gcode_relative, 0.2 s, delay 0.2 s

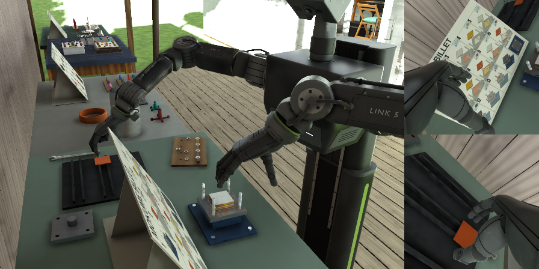R 543 -404 67, -1 0 -100, 98 -22 -1, 56, tips 13 5 104, 20 73 105, 6 74 105, -8 34 55, -18 33 49. L 458 199 243, 0 0 -100, -77 64 0, 81, tips 13 10 103, 18 -89 104, 3 -90 105, -11 -90 102, -24 -88 86. Base. Camera 854 658 619, -49 -76 -42, -84 54 0

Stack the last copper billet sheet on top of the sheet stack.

T1 G91 G1 X1.1 Y-1.4 Z-1.9
